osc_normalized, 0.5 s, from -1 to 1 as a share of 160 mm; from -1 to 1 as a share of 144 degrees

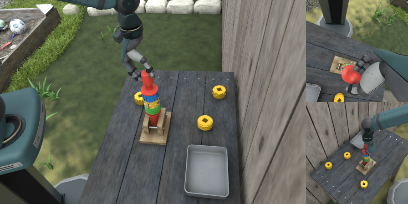R 528 25 1044, 41 -45 -80, -53 59 -60, 38, tips 15 19 124, 21 71 125, 3 73 125. Camera 481 -560 1533, 7 69 -72, 97 -22 -12

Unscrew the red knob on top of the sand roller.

[-0.001, -0.014, -0.003, -0.001, 0.000, 0.261, 0.50, -0.011, -0.178, 0.059, 0.006, 0.116, 0.034, -0.006, 0.059, 0.016]
